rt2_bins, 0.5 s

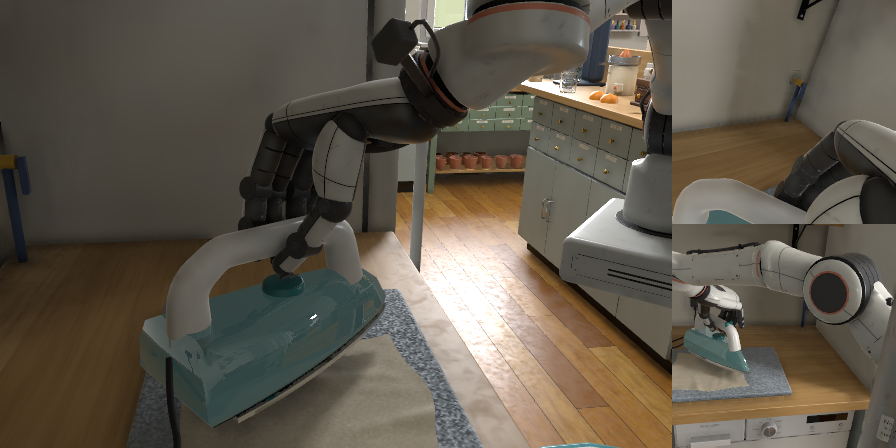R 277 767 1079, 22 28 -93, 97 -17 18, 6, tips 21 53 175, 30 84 178, 6 76 177, -17 75 172, -39 121 157. Camera -89 1163 1298, 57 -75 -34, -80 -60 1

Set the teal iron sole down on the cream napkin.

0 102 145 104 129 128 130 255 128 128 128 128 128 128 128 128 128 128 128 128 128 128 128
